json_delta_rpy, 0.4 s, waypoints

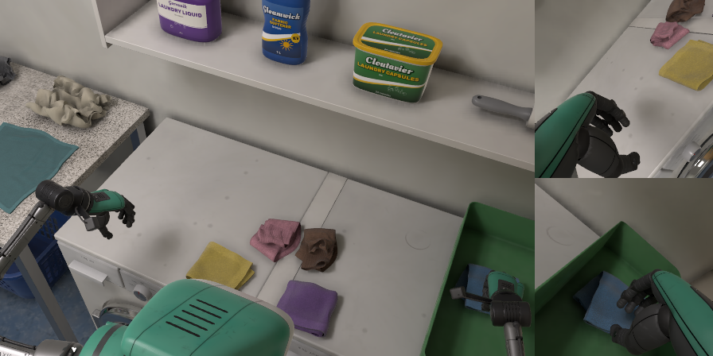R 526 -518 932, 21 -3 -98, 97 -14 21, 24, tips 15 28 124, 21 67 125, 4 68 125, -12 68 121, -27 71 109. L 450 376 1006, 1 0 -100, -87 50 -1, 38, tips 15 -20 125, 21 -73 125, 4 -73 125, -13 -73 122, -27 -75 110. Base. Camera -271 -184 2066, 67 17 -72, 25 -97 0

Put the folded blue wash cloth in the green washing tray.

{"right": {"position": {"x": 4.6, "y": 12.3, "z": -49.8}, "rotation": {"roll": -1.6, "pitch": -8.3, "yaw": 10.4}, "grip": 0.28, "thumb": {"thumb_x": 0.0, "thumb_y": -2.2, "thumb_z": 0.3}, "index": {"index_x": 0.0, "index_y": 1.0, "index_z": 0.1}, "middle": {"middle_x": 0.0, "middle_y": 0.4, "middle_z": 0.1}, "ring": {"ring_x": 0.0, "ring_y": -0.1, "ring_z": 0.0}, "little": {"little_x": -0.1, "little_y": 0.0, "little_z": 0.0}}, "left": {"grip": 0.39, "thumb": {"thumb_x": 0.0, "thumb_y": 0.7, "thumb_z": -0.2}, "index": {"index_x": 0.0, "index_y": -0.1, "index_z": -0.1}, "middle": {"middle_x": 0.2, "middle_y": -0.3, "middle_z": 0.3}, "ring": {"ring_x": 0.1, "ring_y": 0.0, "ring_z": -0.2}, "little": {"little_x": -0.1, "little_y": -0.2, "little_z": 0.0}}}
